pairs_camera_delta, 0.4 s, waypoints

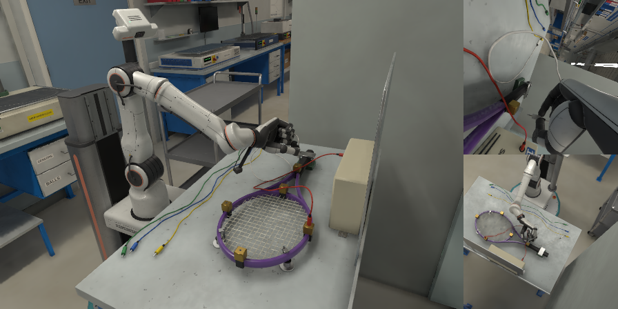R 250 -22 1118, 96 27 4, 8 -44 90, 0, tips 24 52 155, 26 78 157, 9 63 94, -14 59 84, -30 57 76. Base. Camera 619, -5 -90 -44

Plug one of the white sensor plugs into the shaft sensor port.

position x=+0 y=+10 z=+5 rotation rx=+1.7 ry=+0.1 rz=-0.3 thumb thumb_x=+0 thumb_y=+4 thumb_z=-1 index index_x=+0 index_y=-4 index_z=-2 middle middle_x=+0 middle_y=+0 middle_z=+0 ring ring_x=+0 ring_y=+0 ring_z=-1 little little_x=+0 little_y=+1 little_z=+0 | base forward=+0 left=+0 turn_left=+0.0
